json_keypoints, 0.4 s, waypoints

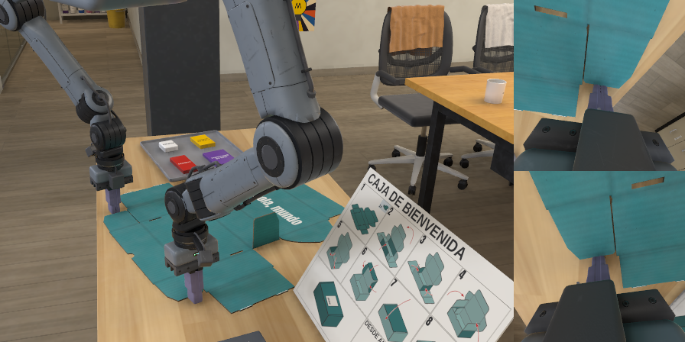R 75 -113 13, 0 -6 -100, 99 -14 1, 0. L 137 318 13, 1 6 -100, -99 14 0, 0. Base. Camera -457 -859 706, 62 66 -42, 74 -68 2
{"right": {"points": [75.5, -106.1, 132.6, 65.4, -111.7, 12.7, 85.2, -114.5, 12.9]}, "left": {"points": [136.3, 311.3, 133.0, 127.3, 319.6, 13.2, 147.1, 316.8, 13.2]}, "base": [0.0, 0.0, 0.000]}

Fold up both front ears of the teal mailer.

{"right": {"points": [74.6, -115.3, 131.0, 64.9, -113.7, 11.0, 85.0, -116.6, 11.0]}, "left": {"points": [138.0, 322.1, 132.4, 125.3, 324.0, 12.5, 150.0, 320.3, 12.4]}, "base": [-0.2, 0.0, 0.000]}
